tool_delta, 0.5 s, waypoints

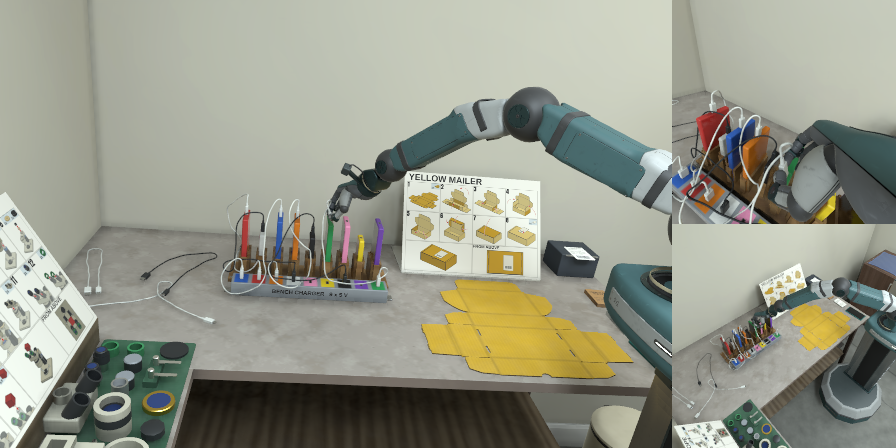R 32 510 1330, -46 88 -11, -17 3 98, 2, tips 18 35 107, 19 59 108, 7 45 65. Base. Camera 707, 4 37 93, 100 -10 0

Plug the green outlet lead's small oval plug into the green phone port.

R504556508492511506498t501506497i501494498m500500499 B500500500
